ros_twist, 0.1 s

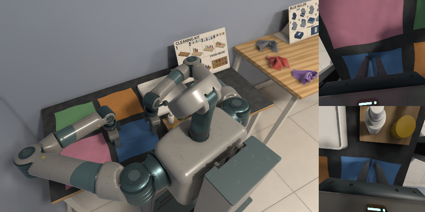R 414 -40 814, 1 3 -100, -97 26 0, 23. L 468 164 814, -1 -3 -100, 97 -26 0, 23. Base. Camera -184 315 1810, 55 -38 -75, -60 -80 -4

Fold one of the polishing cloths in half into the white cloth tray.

right_twist: {linear: {x: 0.000, y: 0.000, z: 0.000}, angular: {x: 0.00, y: 0.00, z: 0.00}}
right_gripper: {position: 0.023}
left_twist: {linear: {x: 0.000, y: 0.000, z: 0.000}, angular: {x: 0.00, y: 0.00, z: 0.00}}
left_gripper: {position: 0.023}
cmd_vel: {linear: {x: 0.000, y: 0.000}, angular: {z: 0.00}}
